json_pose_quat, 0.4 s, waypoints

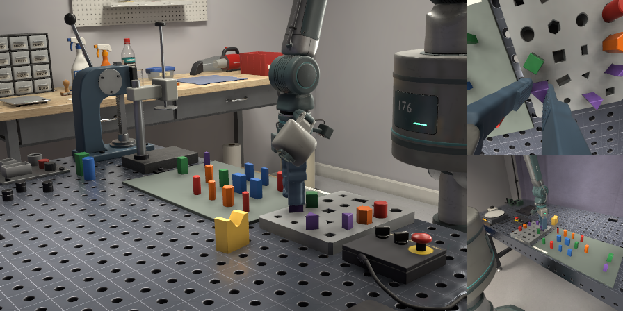R 552 101 53, 1 2 -100, 29 96 3, 24. Base. Camera 1148 1090 425, -41 -88 -24, -90 43 -4
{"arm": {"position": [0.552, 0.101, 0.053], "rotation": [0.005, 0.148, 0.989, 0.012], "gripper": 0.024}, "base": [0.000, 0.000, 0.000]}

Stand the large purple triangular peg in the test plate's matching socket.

{"arm": {"position": [0.552, 0.101, 0.041], "rotation": [0.001, 0.152, 0.988, 0.015], "gripper": 0.000}}
